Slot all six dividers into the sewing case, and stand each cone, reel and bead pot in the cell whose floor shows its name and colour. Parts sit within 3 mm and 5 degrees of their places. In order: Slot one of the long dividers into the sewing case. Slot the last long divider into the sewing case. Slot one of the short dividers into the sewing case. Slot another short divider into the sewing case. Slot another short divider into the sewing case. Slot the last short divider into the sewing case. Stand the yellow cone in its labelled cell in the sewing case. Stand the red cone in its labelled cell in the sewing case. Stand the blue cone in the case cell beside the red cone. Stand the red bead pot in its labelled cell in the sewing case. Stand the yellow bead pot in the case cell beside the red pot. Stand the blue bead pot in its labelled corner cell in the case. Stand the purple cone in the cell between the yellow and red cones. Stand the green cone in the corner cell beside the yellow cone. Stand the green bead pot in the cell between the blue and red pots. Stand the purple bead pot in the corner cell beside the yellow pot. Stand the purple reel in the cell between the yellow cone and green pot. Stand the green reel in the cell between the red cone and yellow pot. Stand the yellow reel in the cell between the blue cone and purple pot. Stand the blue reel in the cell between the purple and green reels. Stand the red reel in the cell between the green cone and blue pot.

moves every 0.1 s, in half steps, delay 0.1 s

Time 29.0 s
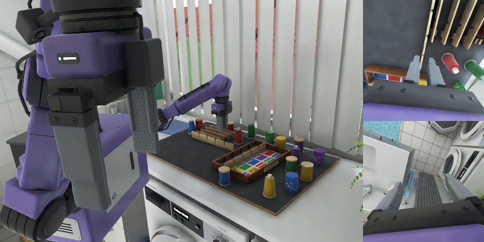C519 R482536315500600500532500595094e442523376 L538635577499600500575501567020e461611566

L500582500500500498500
L500554498
L500534500
hold
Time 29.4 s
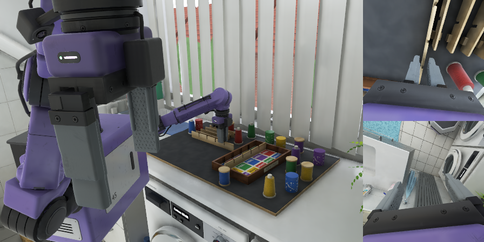C519 R482536315500600500532500595094e442523376 L538647577500600500575500567020e459616565

L500508500
hold
hold
hold
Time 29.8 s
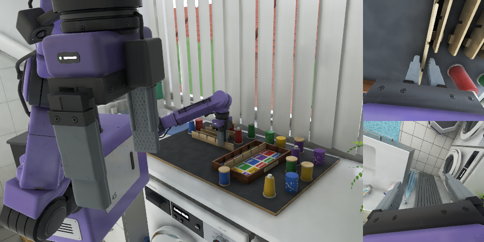C519 R482536315500600500532500595094e442523376 L539649577500600500575500567020e459617565

L498500500500500500480
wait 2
L500500500
L500496500
L500474500
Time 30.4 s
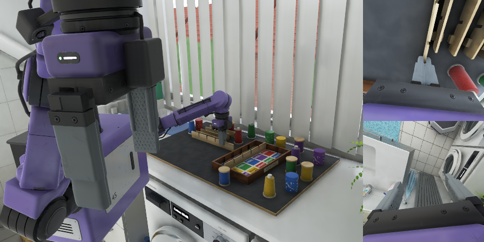C519 R482536315500600500532500595094e442523376 L538649577500600500575500567003e458617565

L500448500
L504424494500496500500
L511416489500488500500
L525424477500476500500
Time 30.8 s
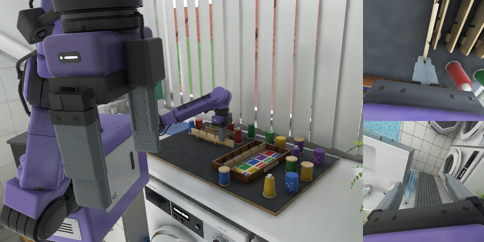C519 R482536315500600500532500595094e442523376 L539641577501600500574500567003e460611566

L538442468500464500500
L546460461500454500500
L551474457500450500500
L551482455500448500500
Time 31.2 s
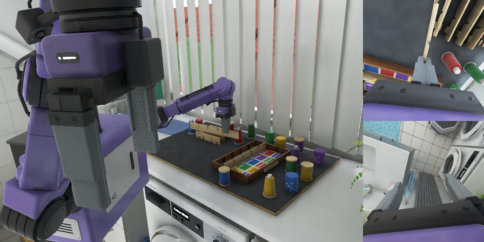C519 R482536315500600500532500595094e442523376 L544632573500600500559500581003e465603568

L553486453500448500500
L551490453500448500500
L553492453500448500500
L553496455500448498500
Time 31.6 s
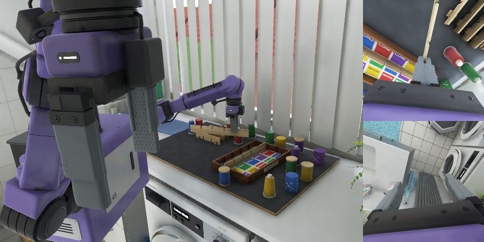C519 R482536315500600500532500595094e442523376 L553630565500600500534500594003e473597567

L553498455498448498500
L551498455498448498500
L551500455500448500500
L553500455500446500500
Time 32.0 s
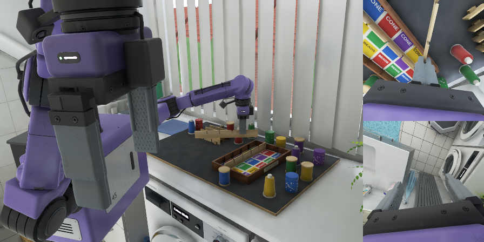C519 R482536315500600500532500595094e442523376 L561630558500600500505500600003e480592565

L553500455500446500500
L553502455500448498500
L551504455500448498500
L551506455500448498500
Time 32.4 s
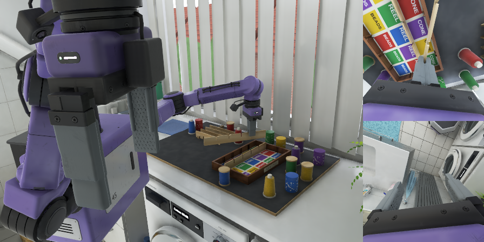C519 R482536315500600500532500595094e442523376 L569630551500600500476500597003e488587561

L551508453500448500500
L553512453500448500500
L551516455500450500500
L540522464500458498500
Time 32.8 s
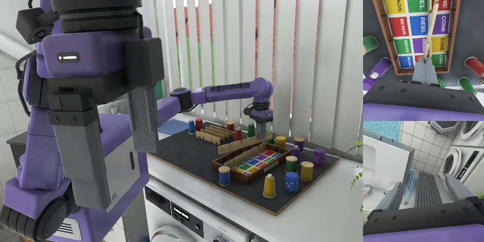C519 R482536315500600500532500595094e442523376 L578631544499600500449500586003e496583556

L528524476500470498500
L515524487
L506520494
L502514498
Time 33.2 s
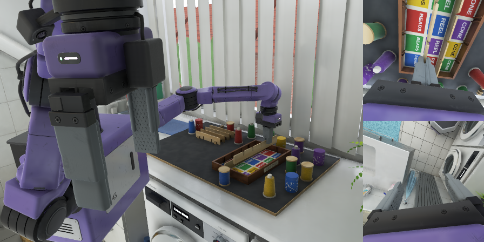C519 R482536315500600500532500595094e442523376 L582635540500600500436500577003e500582554

L500510500
L500506500
hold
hold
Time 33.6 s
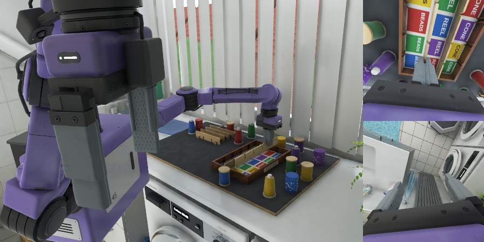C519 R482536315500600500532500595094e442523376 L582637540500600500436500577003e500583554

hold
L500508500
L500516500
L500522500
L500522500
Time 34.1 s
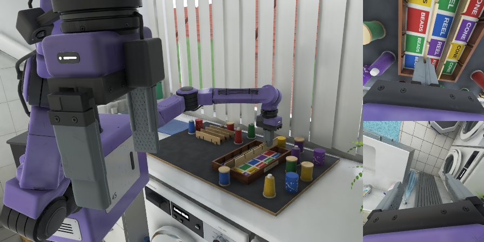C519 R482536315500600500532500595094e442523376 L582638540500600500436500577003e500583554

L500526500
L498532500
L498534500
L500532500
